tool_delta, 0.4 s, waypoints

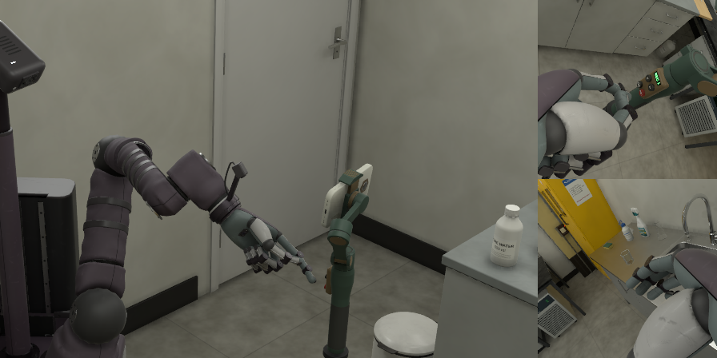R -560 691 1219, 87 49 -7, -11 6 -99, 114, tips 15 -24 137, 21 109 141, 4 109 141, -13 110 136, -28 111 118. L 51 836 1386, 33 42 -85, -73 -46 -51, 0, tips 35 -89 106, 30 -117 140, 5 -32 67, -9 -29 61, -21 -30 56. Camera 2157, 2 42 91, 100 -4 0

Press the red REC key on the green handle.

R500500500 L465528465t500500500i500499501m500500500r500500500l500500500
